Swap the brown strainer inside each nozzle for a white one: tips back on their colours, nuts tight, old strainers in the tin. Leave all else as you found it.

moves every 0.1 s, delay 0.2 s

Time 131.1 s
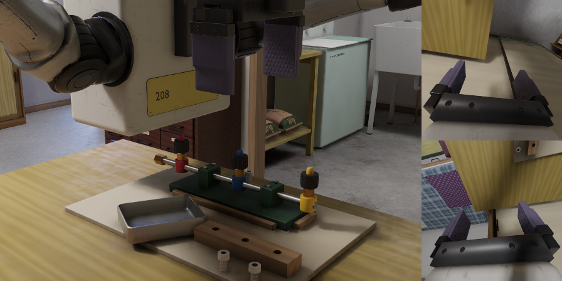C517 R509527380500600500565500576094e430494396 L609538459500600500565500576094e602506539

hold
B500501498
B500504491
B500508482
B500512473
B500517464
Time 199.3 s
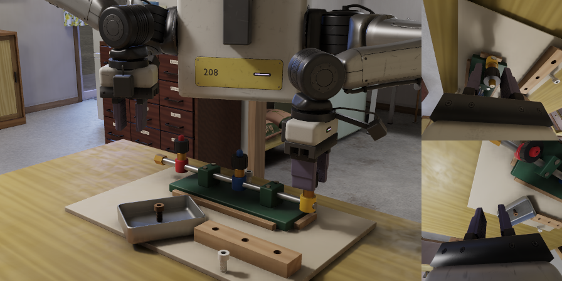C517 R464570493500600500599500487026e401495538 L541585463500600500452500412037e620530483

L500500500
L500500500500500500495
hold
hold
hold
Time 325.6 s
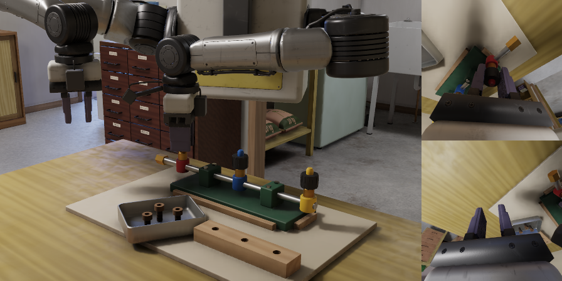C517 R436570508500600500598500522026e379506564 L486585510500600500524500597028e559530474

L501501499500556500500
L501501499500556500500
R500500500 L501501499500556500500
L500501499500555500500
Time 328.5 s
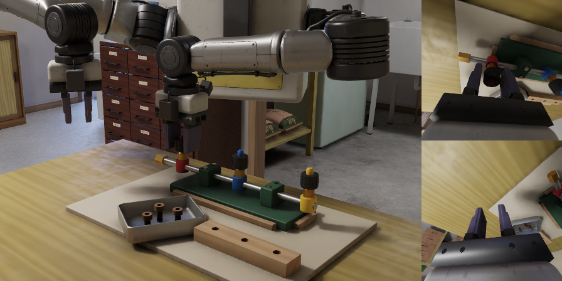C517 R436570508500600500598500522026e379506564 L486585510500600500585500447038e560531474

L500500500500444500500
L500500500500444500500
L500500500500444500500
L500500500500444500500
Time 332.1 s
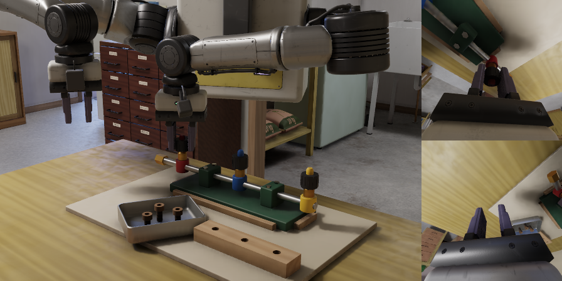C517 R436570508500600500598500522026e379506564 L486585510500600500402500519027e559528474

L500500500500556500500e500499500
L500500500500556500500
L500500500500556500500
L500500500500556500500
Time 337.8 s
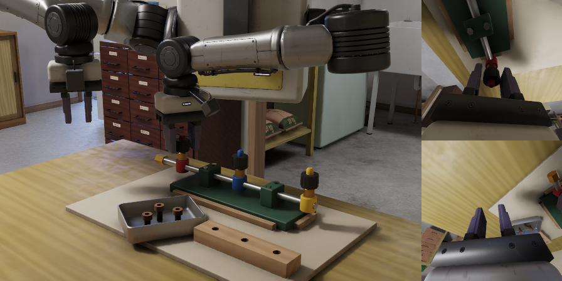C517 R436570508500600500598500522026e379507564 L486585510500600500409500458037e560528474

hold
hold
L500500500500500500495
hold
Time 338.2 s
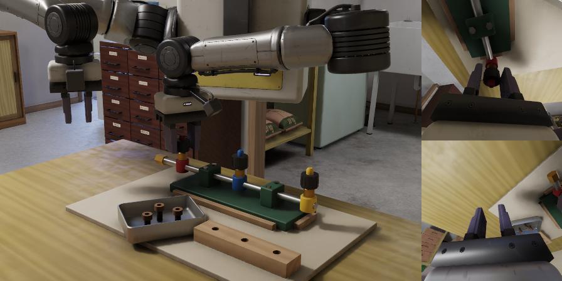C517 R436570508500600500598500522026e379507564 L486585510500600500410500456032e560528474

L500499500500500500495
hold
hold
hold
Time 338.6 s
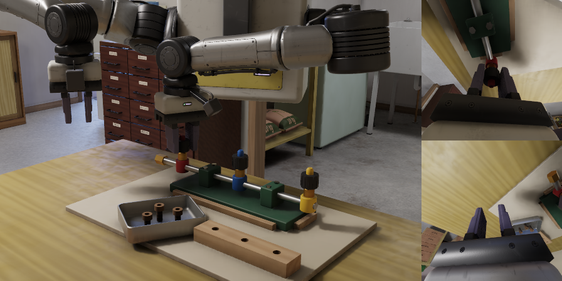C517 R436570508500600500598500522026e379507564 L486585510500600500410500456029e559528474

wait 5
L500499500500522500500
L500499500500543500500
L500499500500551500500
L500499500500552500500
L500499500500553500500
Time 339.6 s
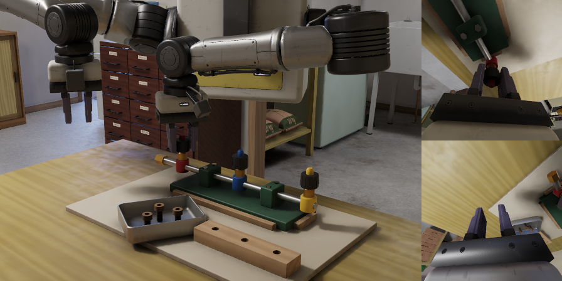C517 R436570508500600500598500522026e379507564 L486585510500600500401500486028e559529474

L500499500500553500500
L500499500500552500500
L500499500500552500500e500498500
L500499500499552500500
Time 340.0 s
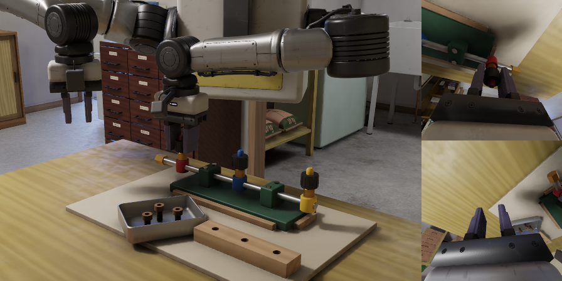C517 R436570508500600500598500522026e379507564 L486585510500600500420500560028e559530474

L500499500499552500500
L500499500500553500500
L500499500500553500500
L500499500500552500500
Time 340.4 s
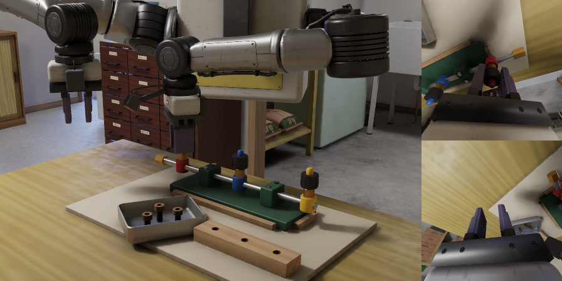C517 R436570508500600500598500522026e379506564 L486585510500600500485500599028e559530474

L500499500500552500500
L500499500500553500500
L500499500500553500500e500498500
L500499500500552500500
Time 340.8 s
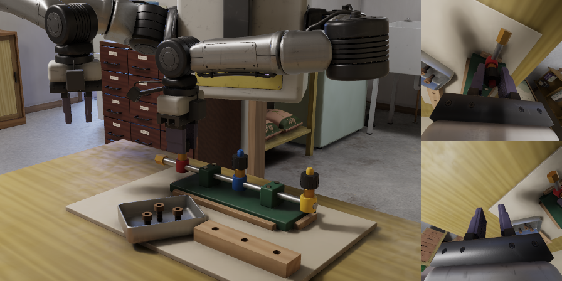C517 R436570508500600500598500522026e379506564 L486585510500600500559500581028e559531474

L500499500500552500500
L500499500500552500500
L500499500500552500500
L500499500500552500500
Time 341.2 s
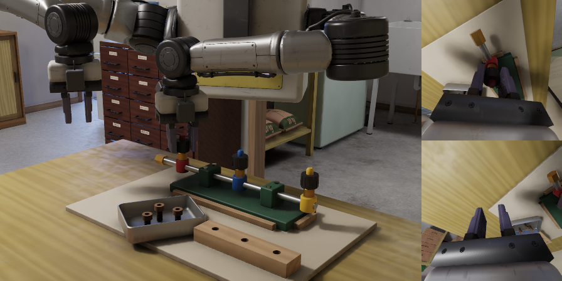C517 R436570508500600500598500522026e379506564 L486585510500600500599500516028e559531474

L500499500500552500500
L499499500500553500500
L499499500500553500500e500497500
L499499500500552500500
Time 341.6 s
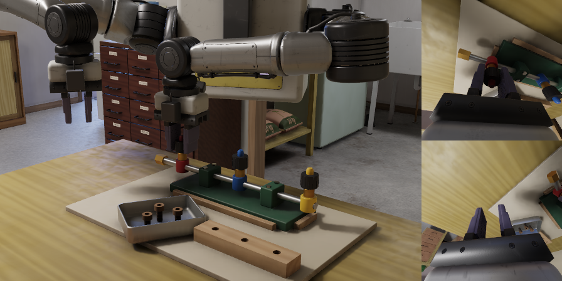C517 R436570508500600500598500522026e379506564 L486586510500600500581500442028e559531474

L499499500500549500500
L499499500500531500500
L500499500500512500500
L500499500500503500505
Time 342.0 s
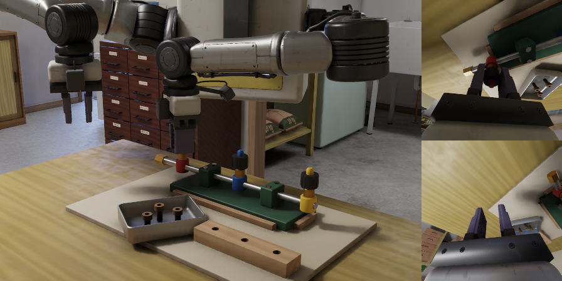C517 R437570508500600500598500522026e379507564 L486586510500600500519500402029e559531474

hold
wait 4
L500499500500516500504
L500499500500527500500
L500499500500523500500
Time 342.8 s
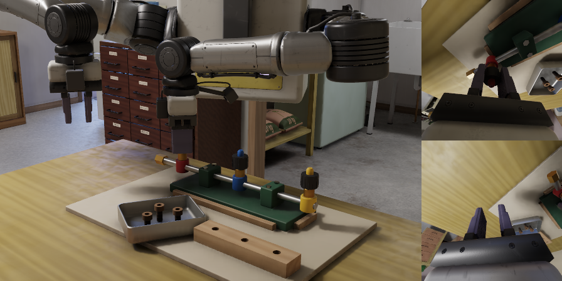C517 R436570508500600500598500522026e379507564 L486586510500600500510500401028e559531474

L500499499500514500504
hold
hold
hold
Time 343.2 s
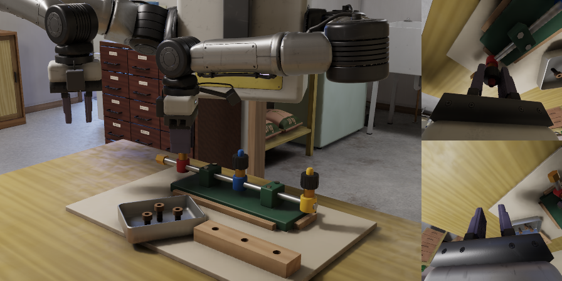C517 R436570508500600500598500522026e379507564 L486585510500600500487500401028e559531474

hold
hold
L500499499500514500500
L500499499500525500500
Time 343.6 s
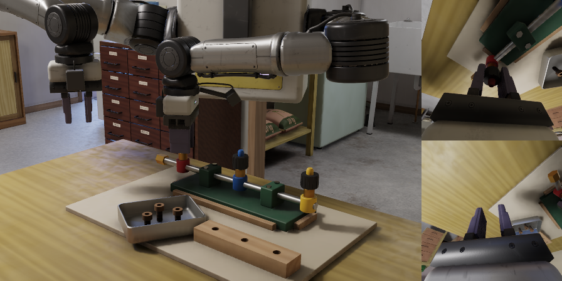C517 R436570508500600500598500522026e379507564 L486585510500600500485500401028e559531474

L500499499500522500500
hold
hold
hold
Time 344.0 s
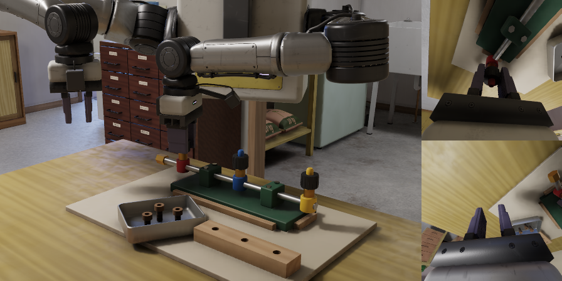C517 R436570508500600500598500522026e379507564 L486585510500600500464500407028e559532474

L500499498500502500514
hold
hold
hold
L500500501
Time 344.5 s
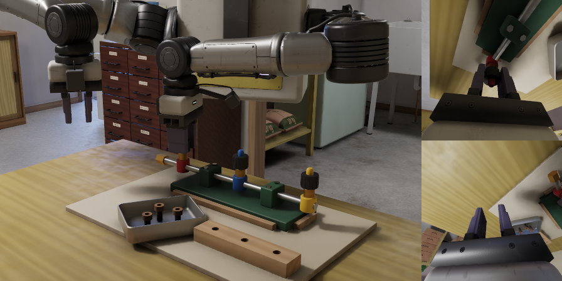C517 R436570508500600500598500522026e379507564 L486585510500600500463500407028e560532474

hold
hold
hold
hold
hold
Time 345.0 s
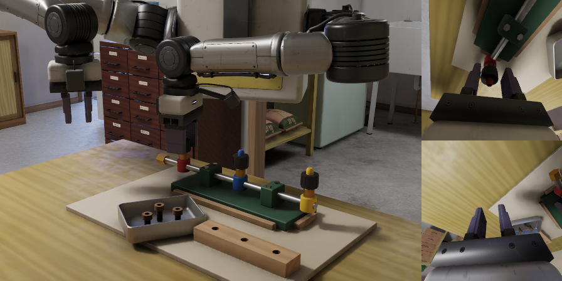C517 R436570508500600500598500522026e379507564 L486585510500600500462500408042e560532474

L500501500
hold
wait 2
R500500500500500500540 L500494500500496500500
R500500500500500500540 L500487500500491500500
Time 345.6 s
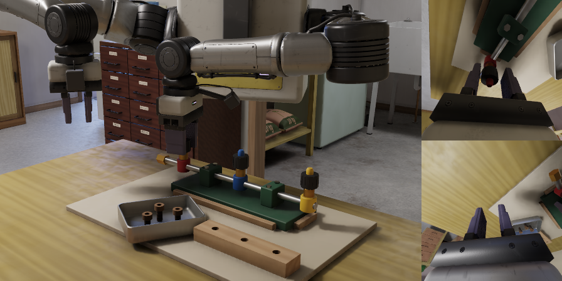C517 R436570508500600500598500522026e379507564 L486585510500600500462500408042e560532474

R500500500500500500540 L500479500500487500500
R500500500500500500540 L500474500500484500540
R500500500500500500540 L502473499500483500540
R500500500500500500540 L504473499500482500540e507478501
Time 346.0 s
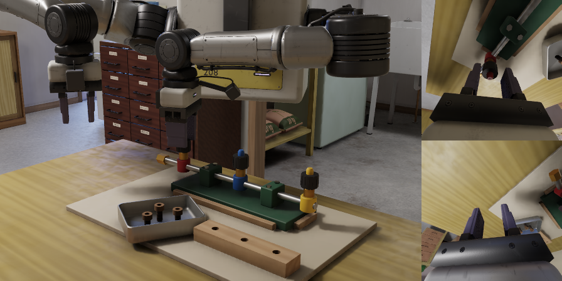C517 R436570508500600500598500522041e379507564 L486580510500600500473500404042e560529474

R500500500500500500535 L508475498500482500540e510480501
L513477497500482500540e514482501
L518481495500482500538e520487500
L521484494500483500500
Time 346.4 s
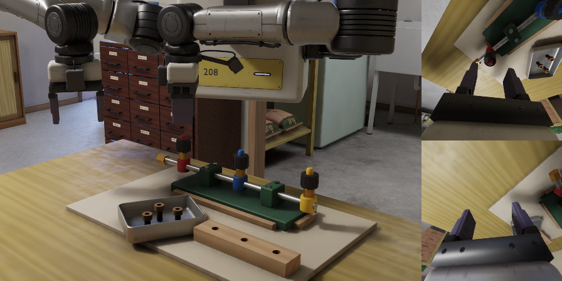C517 R436570508500600500598500522077e379506564 L488569509500600500499500400056e562520475

L523486494500483500500
L523488494500483500500
L519490495500485500500
L514493497500489500500
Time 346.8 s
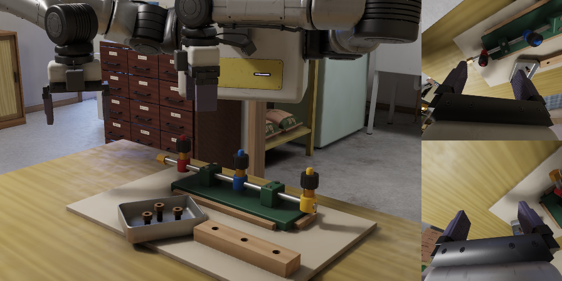C517 R436570508500600500598500522094e379507564 L497561507500600500525500403092e572515475

L508496498
L503499499501499499500
L500500500
L499500500500500500500
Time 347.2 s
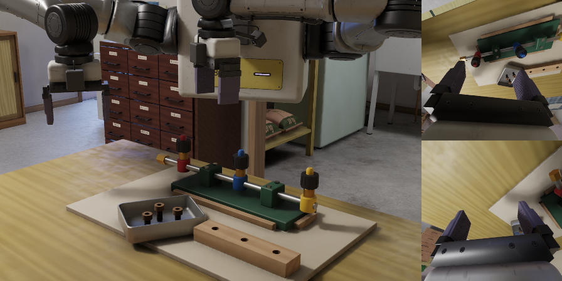C517 R436570508500600500598500522094e379507564 L503558505499600500541500409094e579513475

L500500500
hold
hold
hold
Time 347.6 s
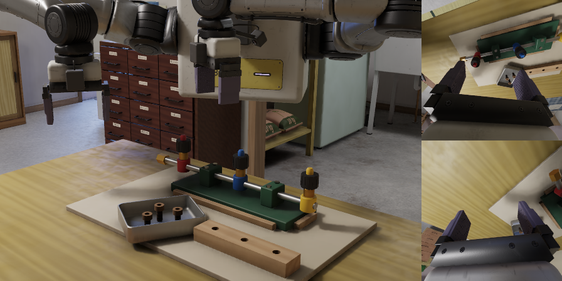C517 R436570508500600500598500522094e379507564 L503558505500600500541500409094e579513475

hold
hold
hold
hold
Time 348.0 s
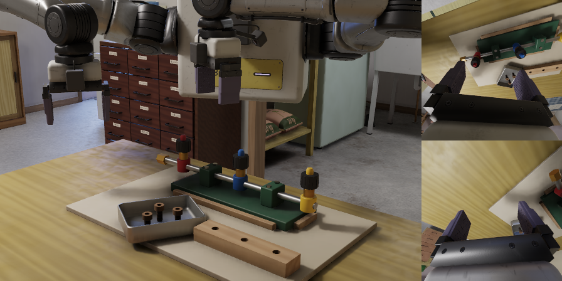C517 R436570508500600500598500522094e379507564 L503558505500600500541500409094e579513475

hold
hold
hold
hold
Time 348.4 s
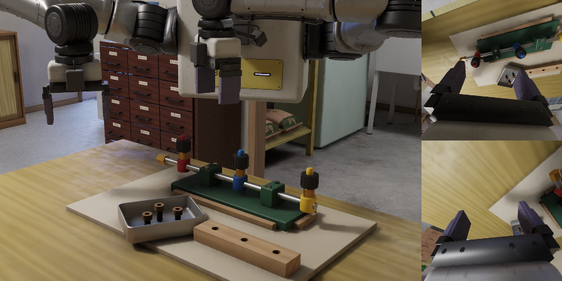C517 R436570508500600500598500522094e379507564 L503558505500600500541500409094e579513475

done
